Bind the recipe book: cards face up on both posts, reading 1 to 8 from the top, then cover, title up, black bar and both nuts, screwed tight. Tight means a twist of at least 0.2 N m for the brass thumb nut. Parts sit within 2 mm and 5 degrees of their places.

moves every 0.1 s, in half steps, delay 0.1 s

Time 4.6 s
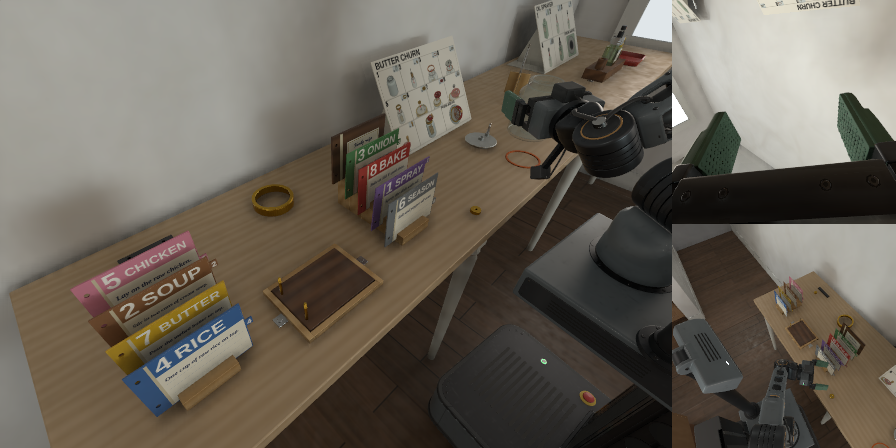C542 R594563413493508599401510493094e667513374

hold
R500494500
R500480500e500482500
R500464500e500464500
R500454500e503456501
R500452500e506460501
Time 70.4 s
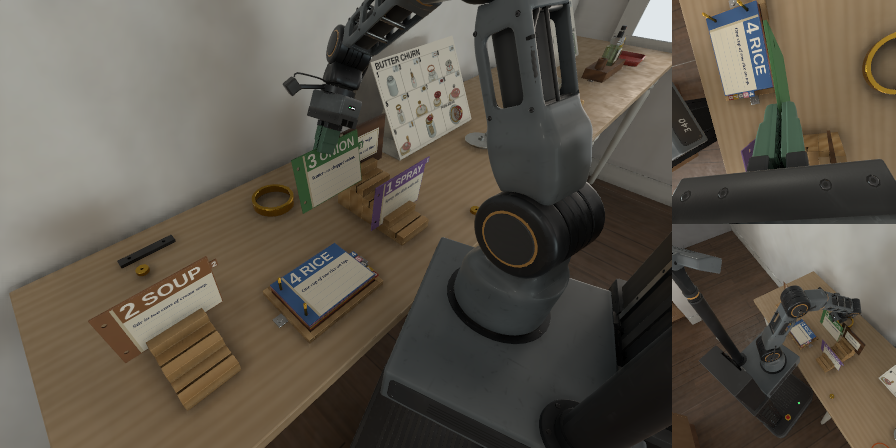C542 R491590408475587456435519574002e543506370

R439520433475504474500
R449530430469506466500
R457538430464506459500
R467542435460506457500
R487546443459506455500
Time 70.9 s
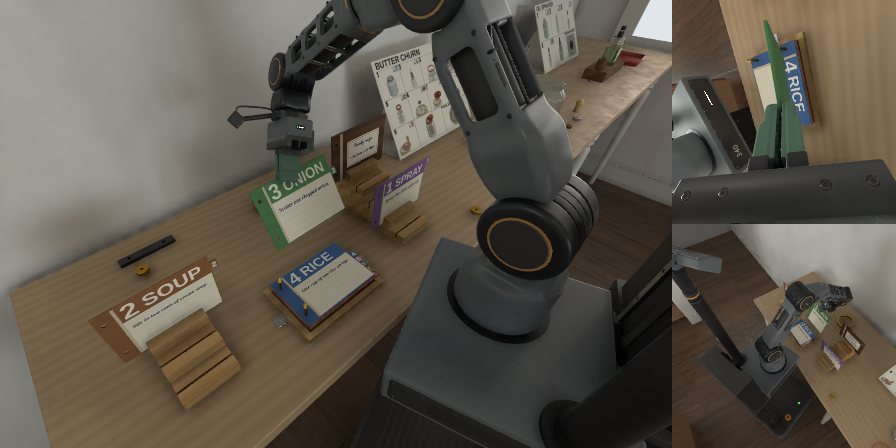C542 R476598389498575434451557566002e527517374

R505550455460506457500
R521556464460508457500
R529558468461508454500
R531558471462506456500
R531556474463506457500
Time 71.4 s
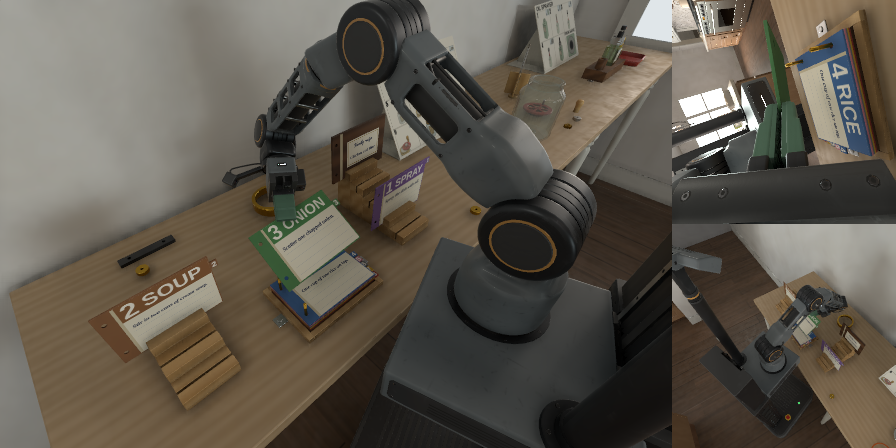C542 R479612378518541411486591539002e515535383

R526548477468506464500
R519532485477504474500
R512518492488502486500
hold
hold
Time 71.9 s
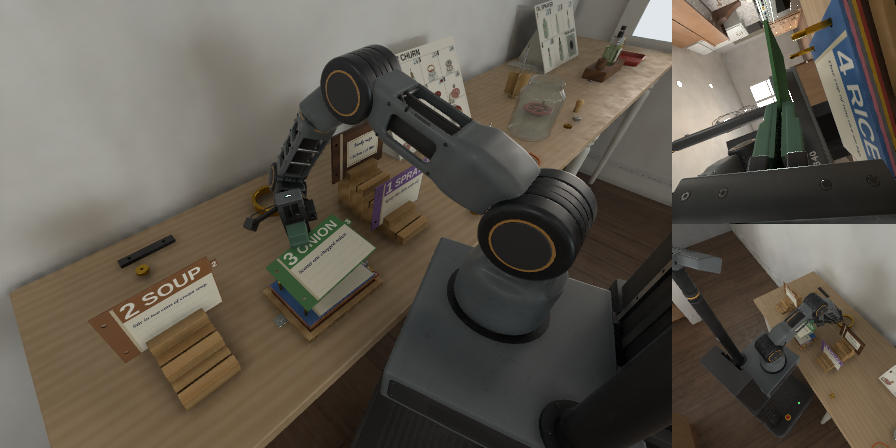C542 R484621374522516404511598519002e512547387

hold
R501504497
R501510497
R501516497
R500520500
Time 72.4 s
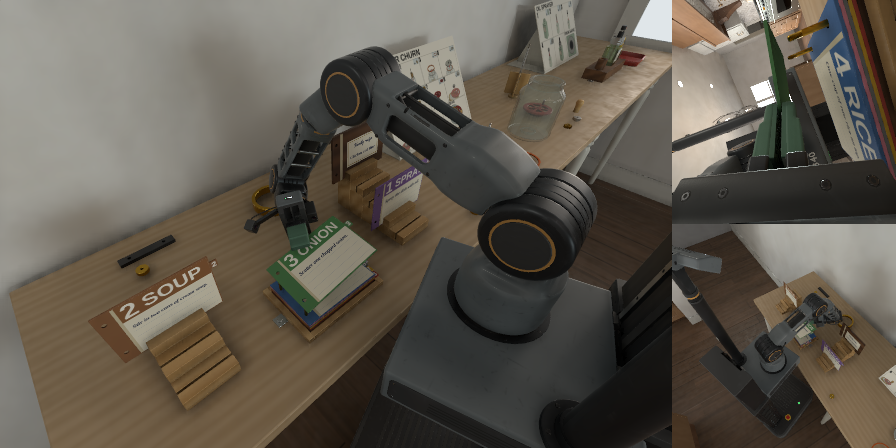C542 R485623373522516404510598519002e511548387

R500524500499500503500
R500526500497500507500
R501530502494500512500
R501530502490500514500
R500528500490500514500
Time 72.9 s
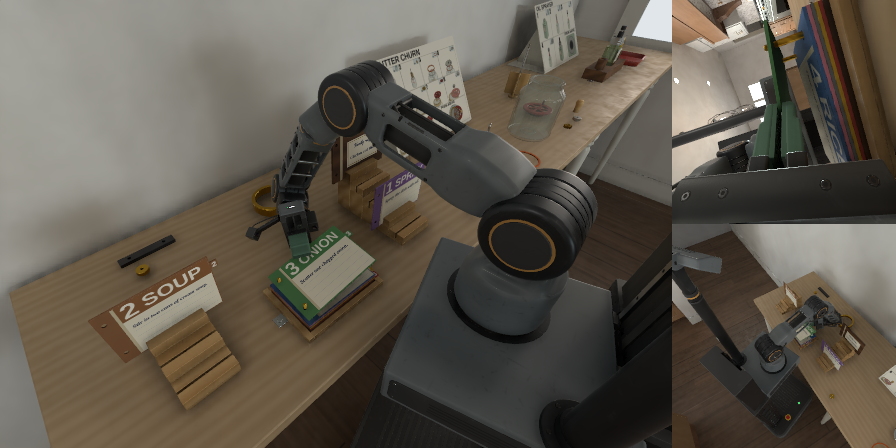C542 R485631374521514403503599514002e510555389

R500520500494498512510
R500512500497500507500
R500504500499500503500
hold
hold
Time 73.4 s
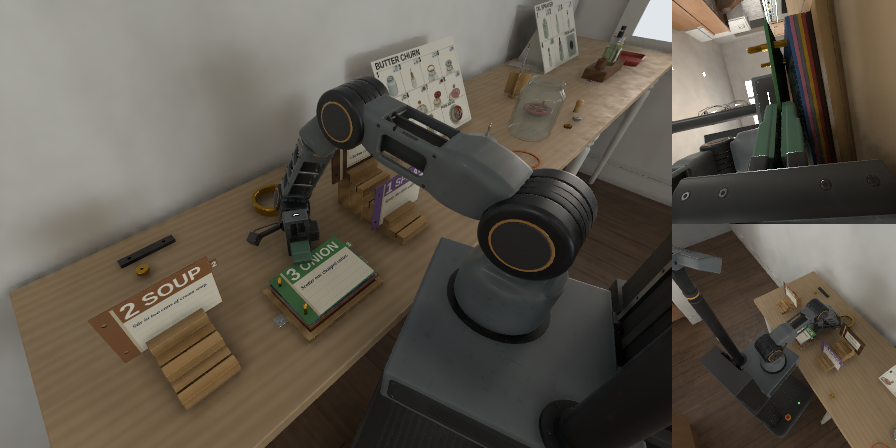C542 R485634374521512403497599511005e509559389

hold
hold
hold
R488500511505492507500
R480500524510486510500
R489500530512482511500
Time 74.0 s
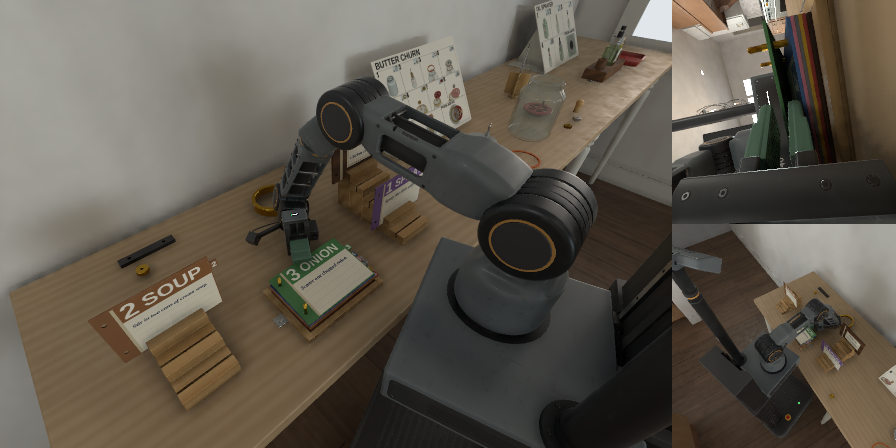C542 R483634375525515404493599514012e509560389

R506498530511480512500
R523498537509478513500
R528496541510478515500
R513482530513484515500
R494462512514494517510
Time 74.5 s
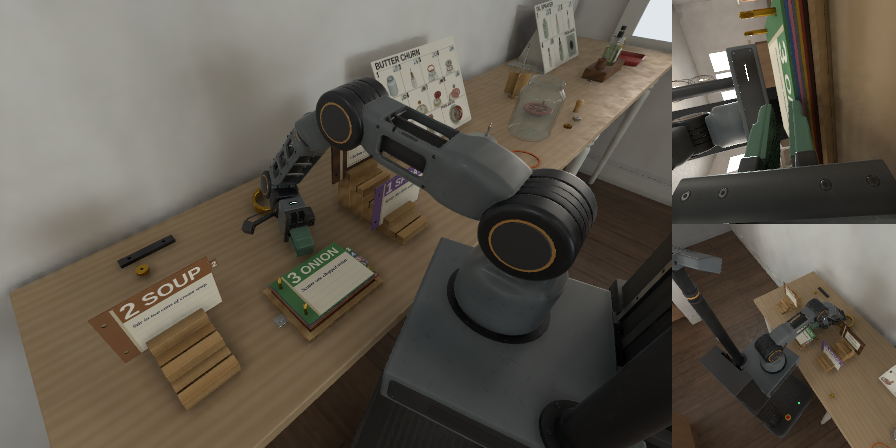C542 R486632385539530413476595522012e510556389

R482436498518502522500
R482418491521504527500
R481406484523504530500
R482404478523504530500
R479408473523506530500
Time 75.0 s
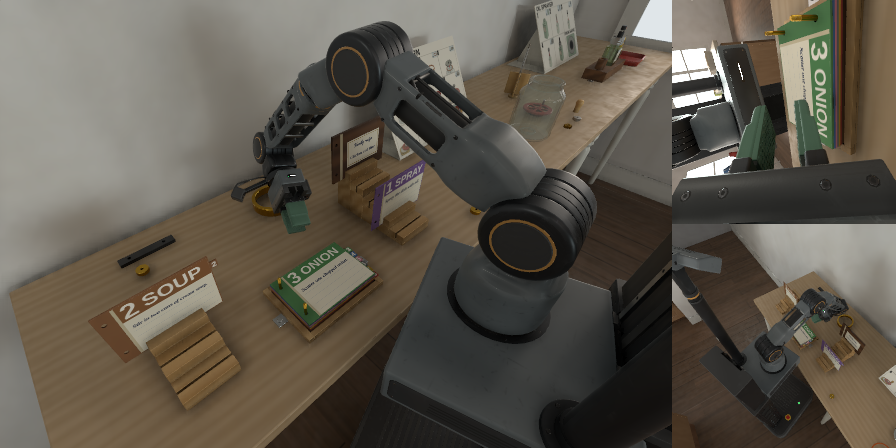C542 R482610382527555421455580541022e517529380

R472414466524506532500
R457432452527506535500
R443450439528506537500
R435462431529506536500
R431472429528506534500
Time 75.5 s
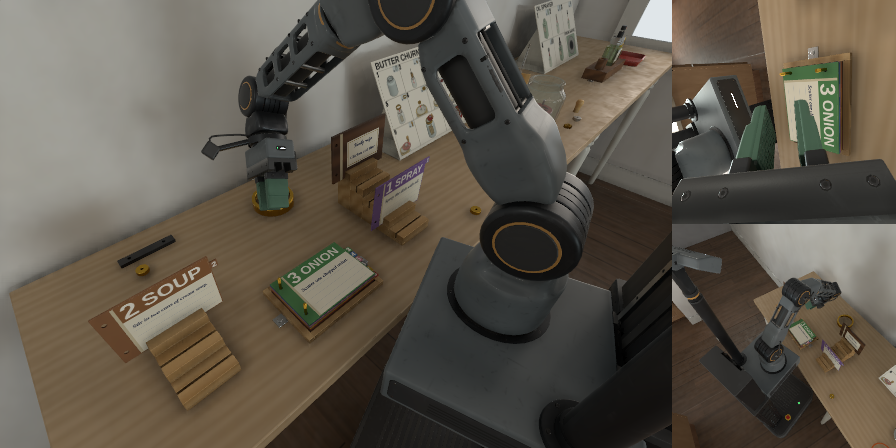C542 R471594370503577436438552559022e529509362

R424484429524506532500
R419494429519506528500
R417504429517504525500
R417508429518504522500
R418510430518504522500
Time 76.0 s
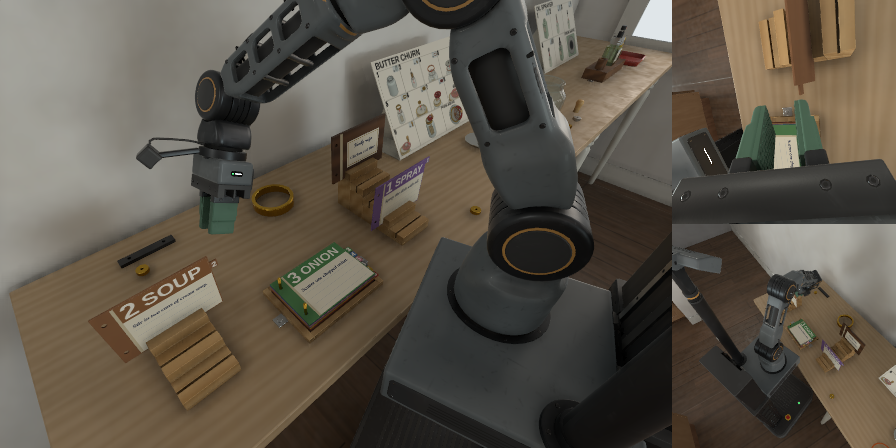C542 R450592351479586454431521570022e528506350

R420510434516504523500
R434508446514504520500
R450506459510504515500
R472504478
R490502492
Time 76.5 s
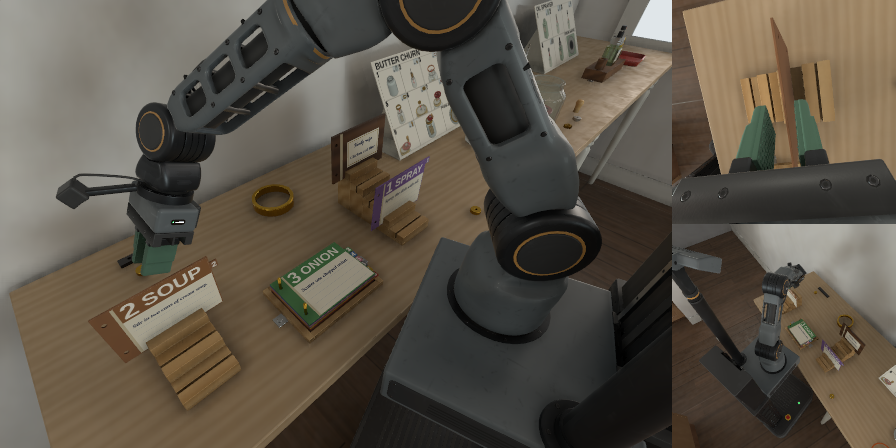C542 R433594336464587466432500573022e523509343

hold
hold
hold
hold
R501502502
hold
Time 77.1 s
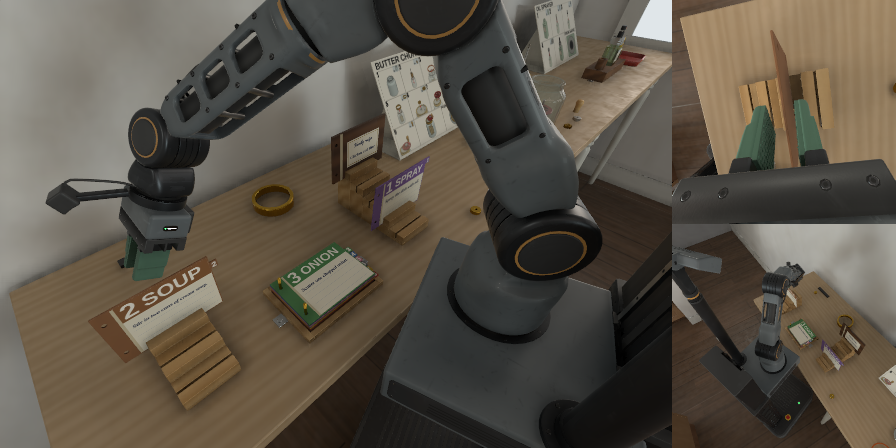C542 R432594336463587466432500573022e523509344

hold
hold
R495514496
R490530492
R489542491
R492544491
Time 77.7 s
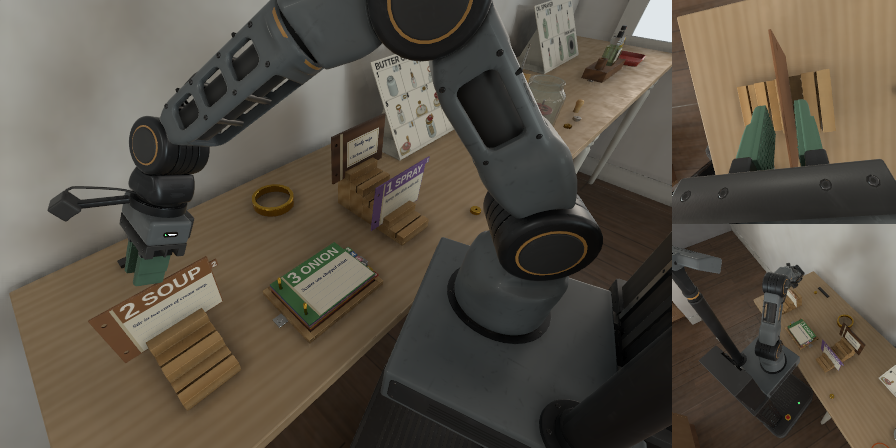C542 R431598335464587466432500573022e519511343

R497536495
R499526498
R500512500
R502504499
hold
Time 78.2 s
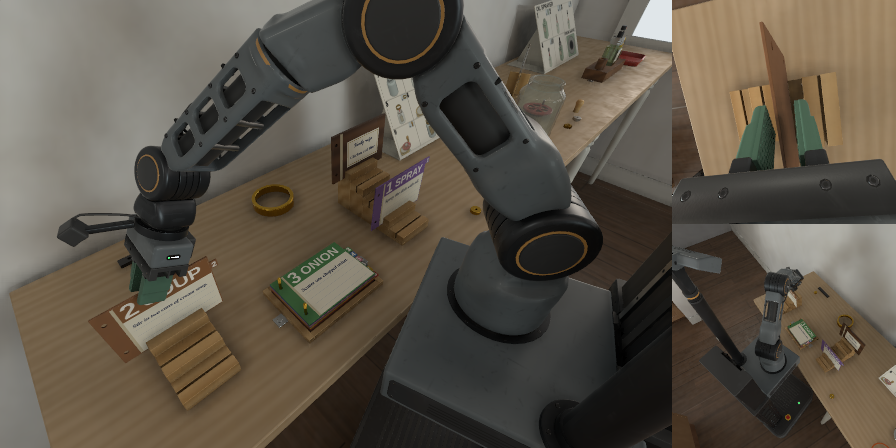C542 R430605334463587466432500573022e517514343

R500500500500500500478
hold
hold
hold
hold
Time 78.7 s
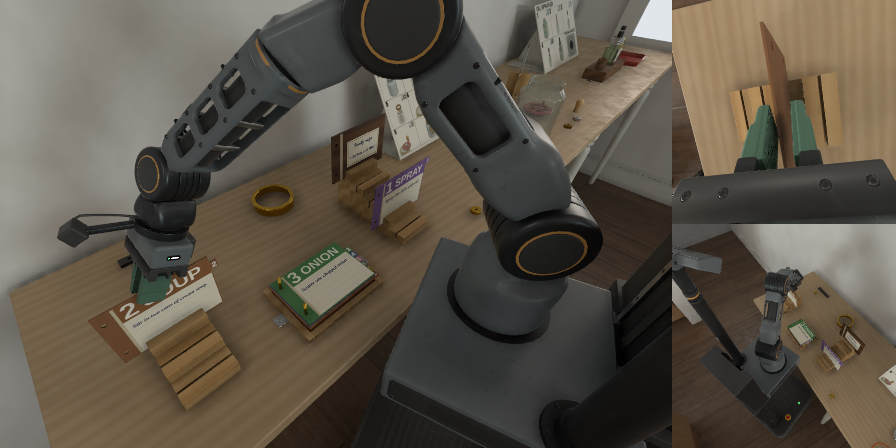C542 R430605334463587466432500573007e516514343

hold
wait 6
R502498499
hold
hold
R500500500500500500500
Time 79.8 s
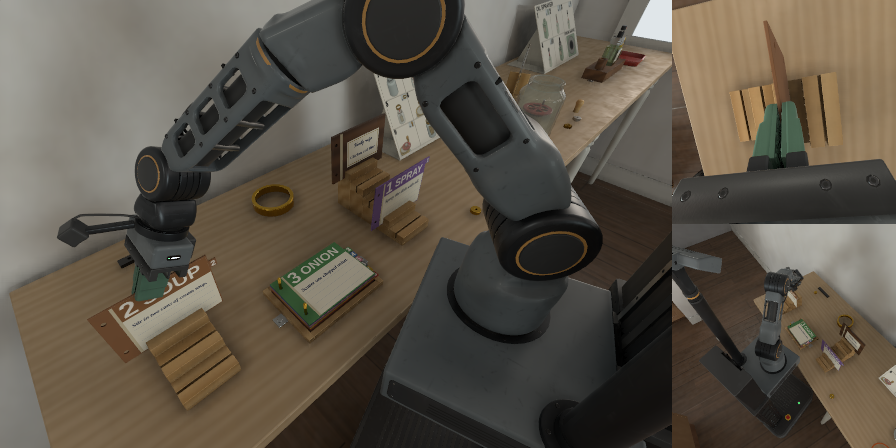C542 R430605334463587466432500574002e517513343

hold
R500496500
R500484500
R504468502
R516460516499500498500
R530460530498500497500
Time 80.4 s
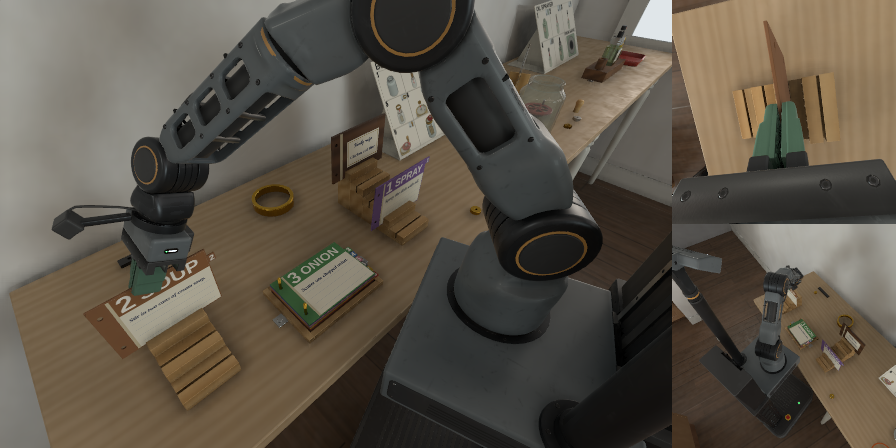C542 R431600335463587466432500574002e520511344

R549470549497500495500
R563484566495502493500
R568494574492502491500
R572498576489502488500
R571500578490502485500
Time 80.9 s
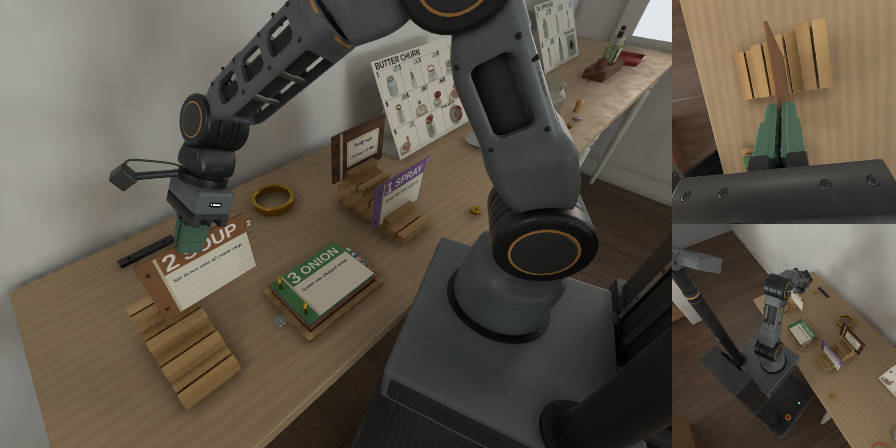C542 R448595352469587461434510574002e530505350

R570502576489502484500
R568506574485502481500
R566510571480502478500
R565516562474504469500
R560520551469504463500
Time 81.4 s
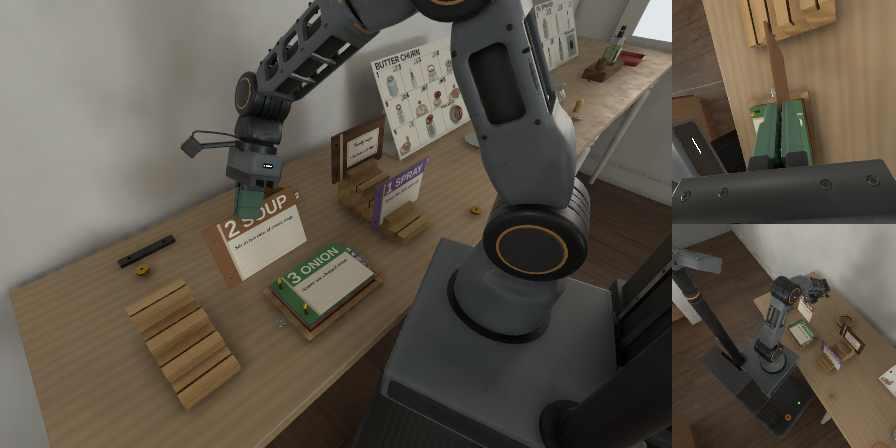C542 R468598372487582445442539571002e532507360

R553526538466504458500
R550532531461506454500
R543540519461506454500
R533546506461506454500
R526550492461506454500
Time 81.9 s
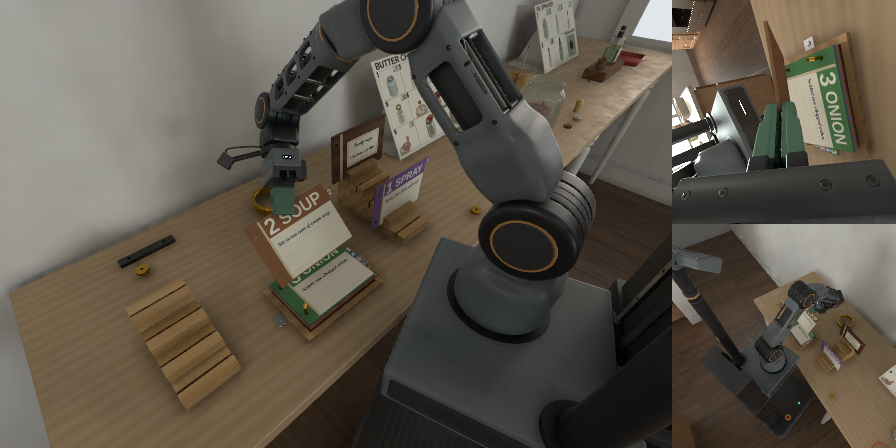C542 R479606378511561421467577555002e522521375

R523552487461508454500
R520552486462508456500
R519550485463506457500
R515542487469504466500
R510530490477504474500
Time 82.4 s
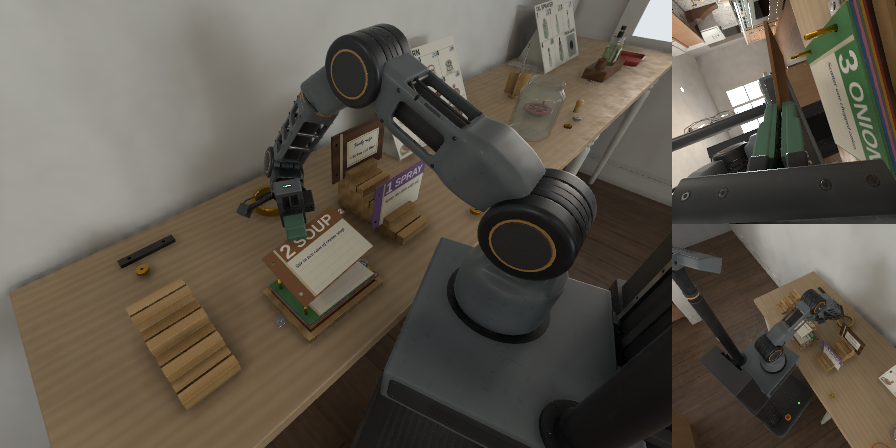C542 R484619374522523405504597524002e513543386

R507516495488504486500
hold
R500500500500500500500
hold
hold
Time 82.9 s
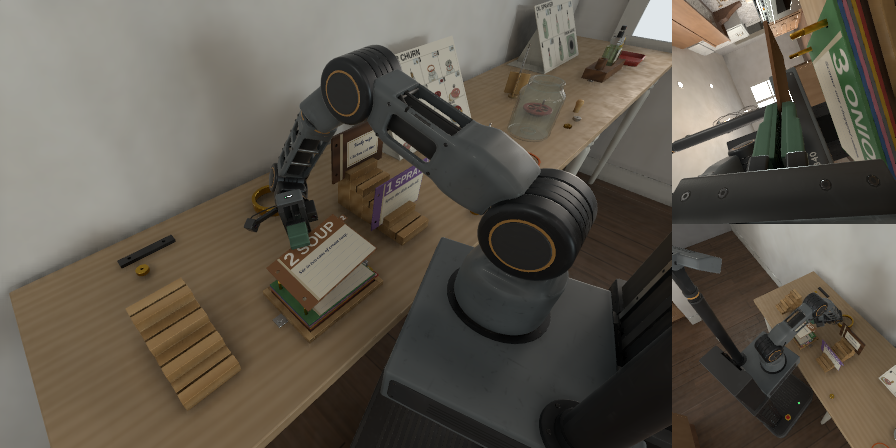C542 R484621373522516404511598519002e512547387

R502504499
R501508497
R501514497
R501520497500502500500
R500522500499502503500
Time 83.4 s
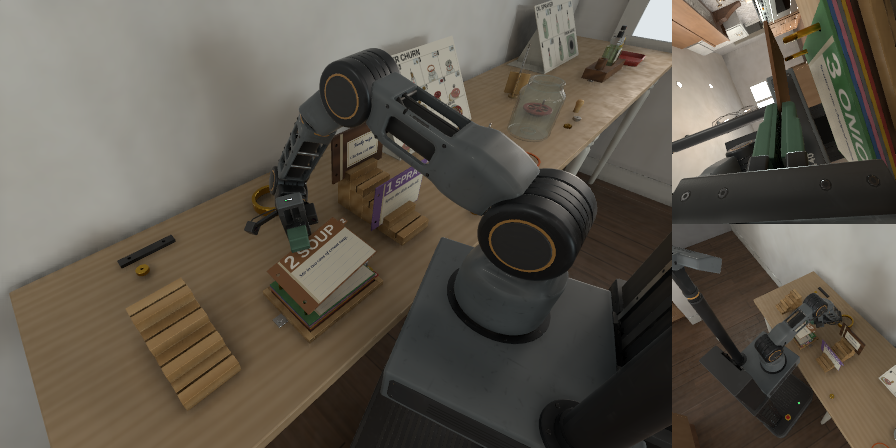C542 R485625373521516404510598519002e511549387

R500524500496500505500
R500528500494498512500
R500530500491498516500
R501526502491500516500
R501520502492500513510
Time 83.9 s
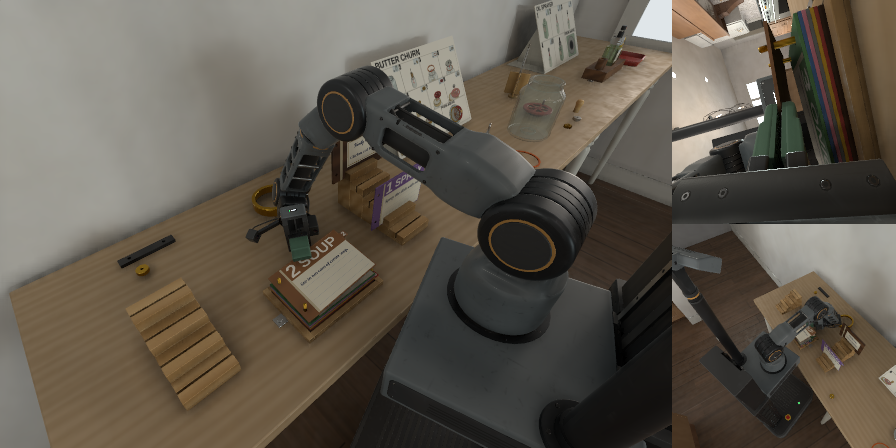C542 R485632373521513403500599513002e510556389

R500510500
hold
hold
hold
hold
R487500514506492505500
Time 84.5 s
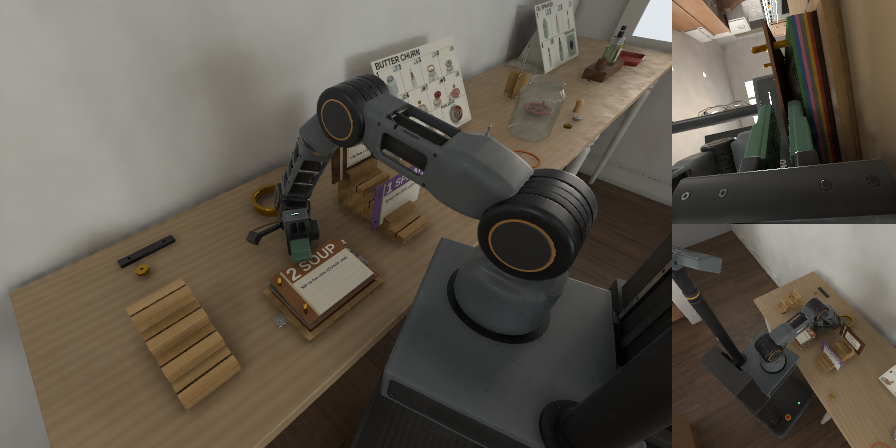C542 R485633373521512403497599511012e510558389

R478498525511484512500
R486498529511482512500
R506500530510480510500
R523500537511478512500
R530496543512476514500
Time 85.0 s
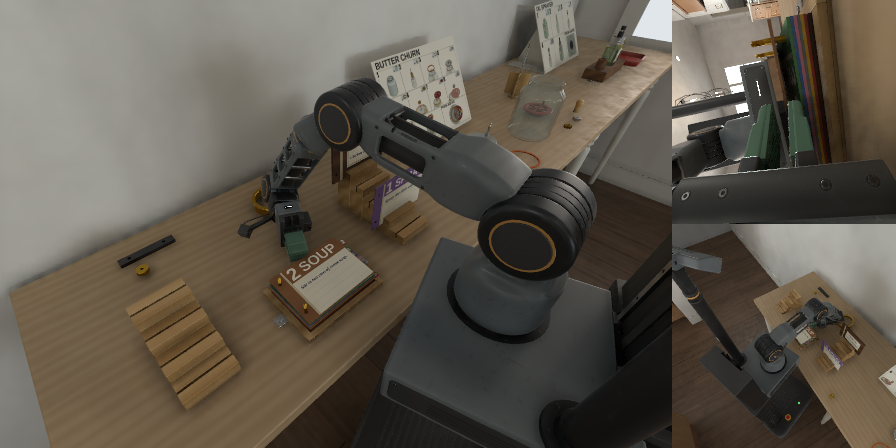C542 R483633380533522408485597518012e509559389

R516480530513484518500
R499460513515496521510
R496436498521502527500
R501416487528504534500
R506406481531506537500
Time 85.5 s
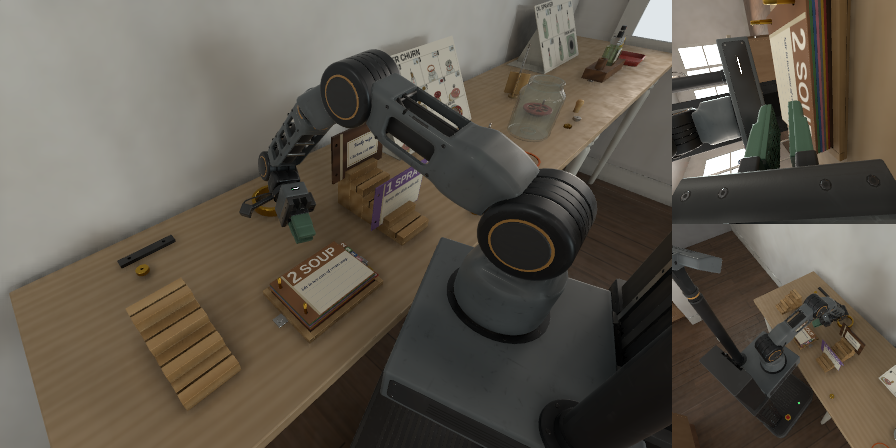C542 R486620384531548418461585535019e515537384

R514404481530508540500
R530416494529506538500
R547434509527506535500
R565454528524506532500
R583472542524504527500
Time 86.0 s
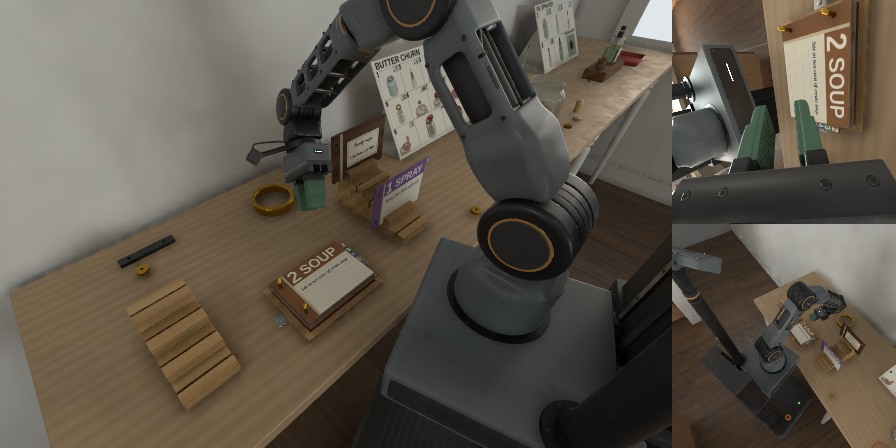C542 R497600384505575434440555558022e537508370

R589482551523504526500
R592486555521504527500
R588492561521504527500
R584500568522504528500
R578508575524504527500
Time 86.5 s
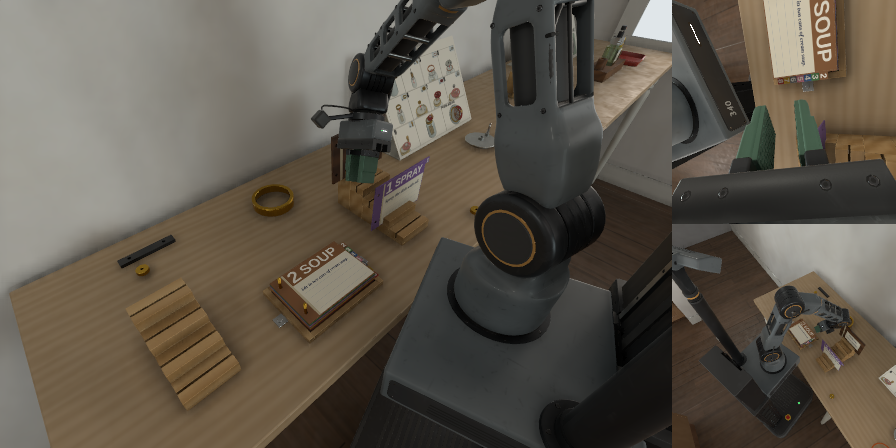C542 R518597398483585449432528568022e555501365

R574512575523504526500
R562510564519504524500
R544508550515504519500
R524506527
hold
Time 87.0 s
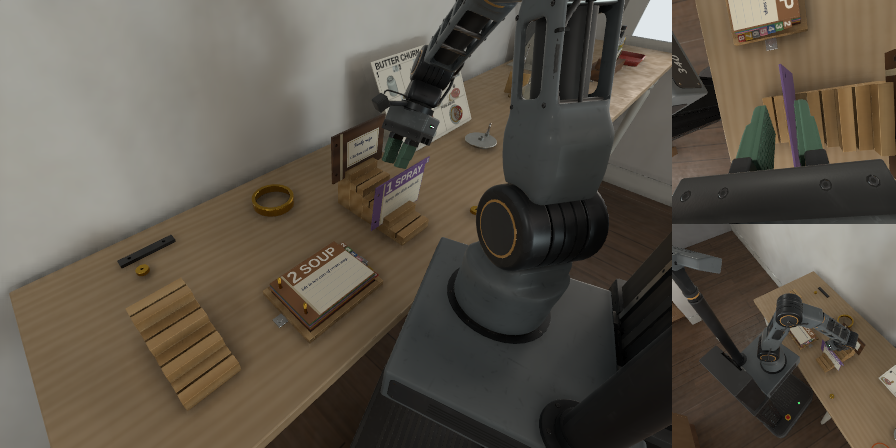C542 R535599414463587466432500574022e562501368

hold
R498500501
R501502502
R503514505
R508528509
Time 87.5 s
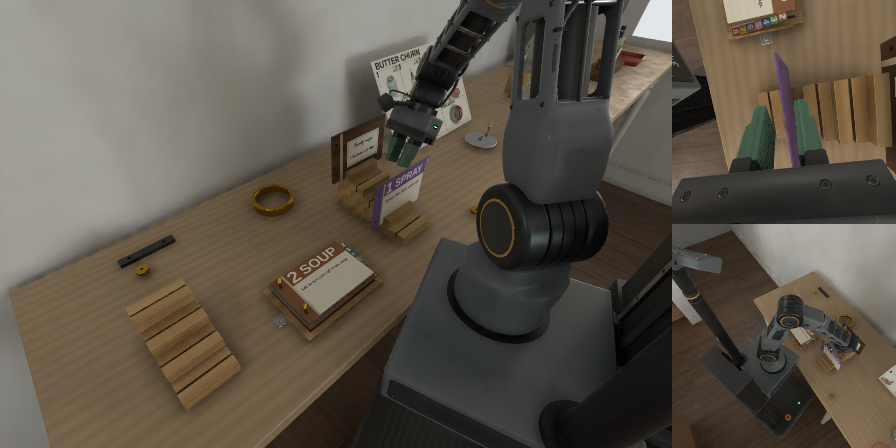C542 R535601415464587466432500573022e562502369

R510540510
R508546509
R505538504
R503526501
R500514500
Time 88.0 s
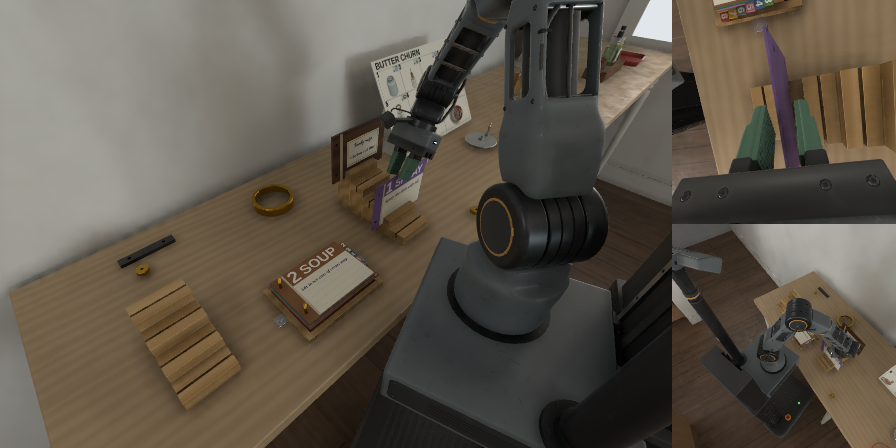C542 R537611416464587466432501573022e562505377

R500504500
hold
R500500500501500502478
R500500500
hold
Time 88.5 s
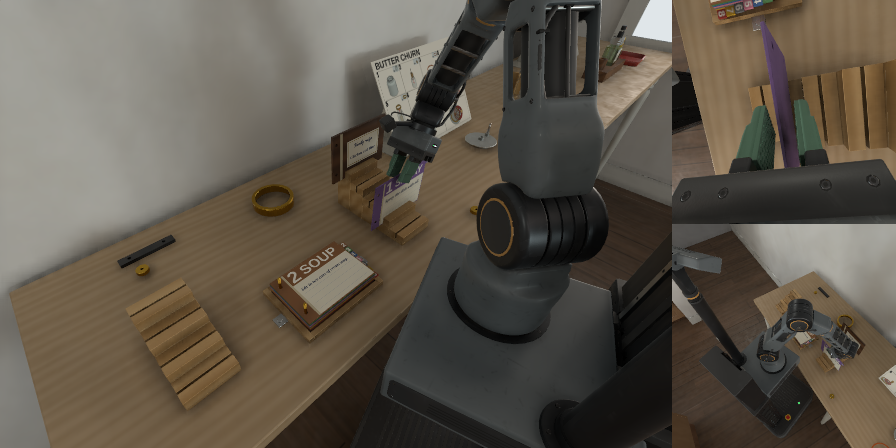C542 R537611417463587466432500573022e562506377

hold
hold
hold
hold
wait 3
R500482500
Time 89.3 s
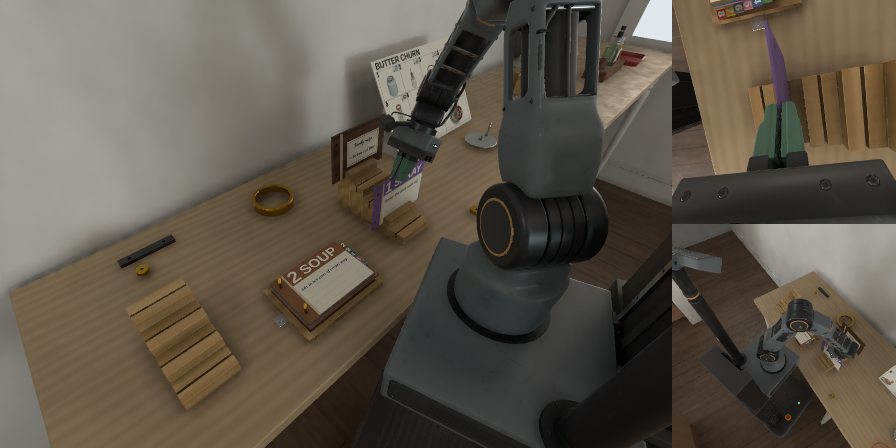C542 R537611417463587466432500574002e562506377

R496466498
R484454484499500498500
R468452471498500497500
R448456456497502495500
R433466442494502495500
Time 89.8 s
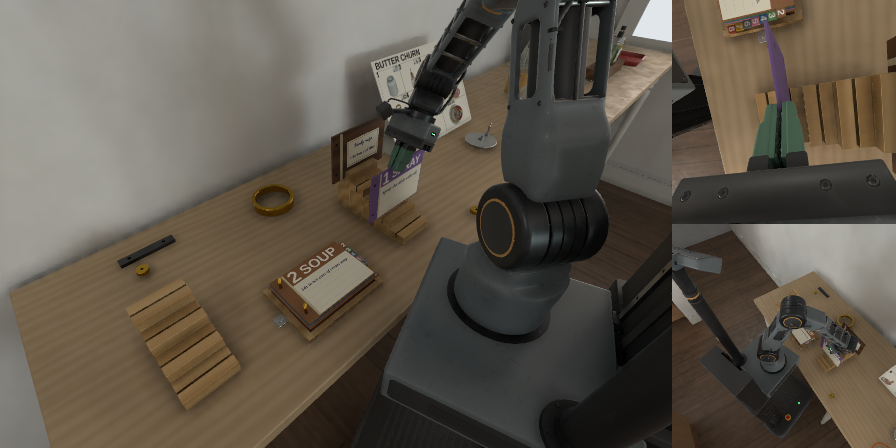C542 R532601412465587466432501574002e561501366

R424478436493500493500
R420486434490500490500
R418492435486502487500
R417498433485504486500
R417504436484504484500
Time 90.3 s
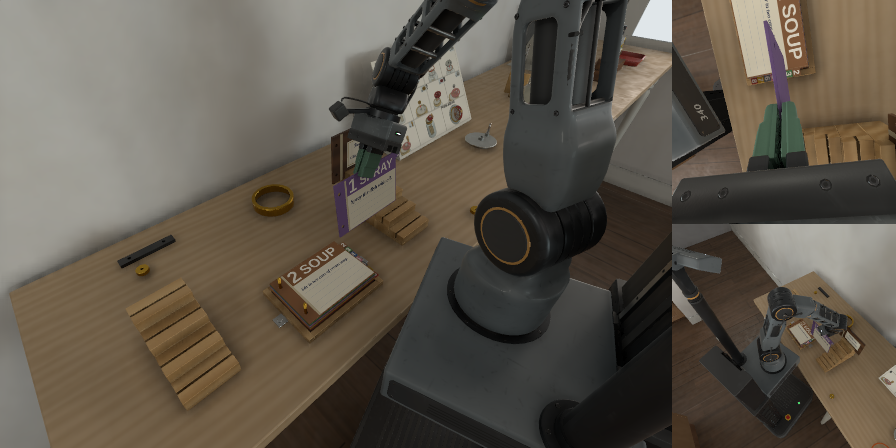C542 R511596395473587459434515574002e555499359

R421508438482504481500
R424512443473504472500
R429518450468506464500
R435524455463506460500
R442528458460506457500
